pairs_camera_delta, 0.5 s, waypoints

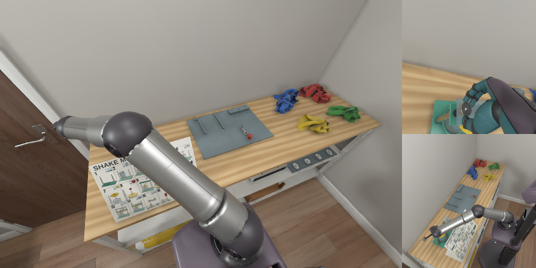R -433 28 780, 0 66 75, 17 -74 65, 23, tips 10 28 123, 24 66 125, 6 65 124, -10 41 57, -22 40 52. Base. Camera 832, 0 -66 -75

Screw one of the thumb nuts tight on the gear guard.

position x=+1 y=-1 z=+0 rotation rx=+0.0 ry=-29.0 rz=-33.4 grip=+10 thumb thumb_x=+5 thumb_y=-5 thumb_z=+1 index index_x=+0 index_y=+5 index_z=+0 middle middle_x=+0 middle_y=+6 middle_z=+1 ring ring_x=+0 ring_y=-1 ring_z=+6 little little_x=+1 little_y=-1 little_z=+5 | base forward=+0 left=-1 turn_left=+0.0
